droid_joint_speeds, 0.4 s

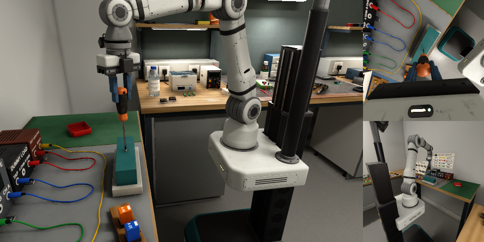R joints -21 14 88 0 78 75, 528 183 263, 1 0 -100, -80 -60 -1, 31. Torso joints 425. Base. Camera 478 882 481, -17 -90 -39, -98 17 2

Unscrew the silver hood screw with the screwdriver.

[-0.01, 0.01, -0.02, 0.00, 0.01, -2.20, 0.81, 0.000, 0.000, 0.000, 0.000]
